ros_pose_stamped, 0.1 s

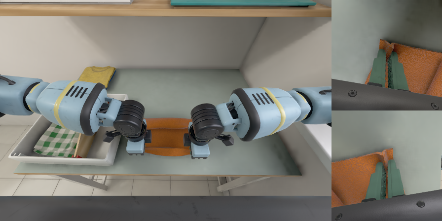R 377 -105 796, 1 -1 -100, -100 -1 -1, 6. L 388 93 796, 0 -1 -100, 100 0 0, 6. Base. Head 0 52. Camera 198 0 1275, 62 0 -79, 0 -100 0
right_pose: {position: {x: 0.3772, y: -0.1046, z: 0.7957}, orientation: {x: -0.710, y: 0.705, z: -0.006, w: 0.002}}
right_gripper: {position: 0.0056}
left_pose: {position: {x: 0.3876, y: 0.0927, z: 0.7956}, orientation: {x: 0.708, y: 0.706, z: -0.001, w: 0.003}}
left_gripper: {position: 0.0059}
base: {forward: 0.0000, left: 0.0000, turn_left: 0.000}
head: {pan: 0.000, tilt: 0.909}

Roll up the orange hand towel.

right_pose: {position: {x: 0.3754, y: -0.1056, z: 0.7927}, orientation: {x: -0.710, y: 0.705, z: -0.003, w: -0.002}}
right_gripper: {position: 0.0000}
left_pose: {position: {x: 0.3896, y: 0.0937, z: 0.7926}, orientation: {x: 0.708, y: 0.706, z: -0.001, w: 0.003}}
left_gripper: {position: 0.0000}
base: {forward: 0.0002, left: 0.0000, turn_left: 0.000}
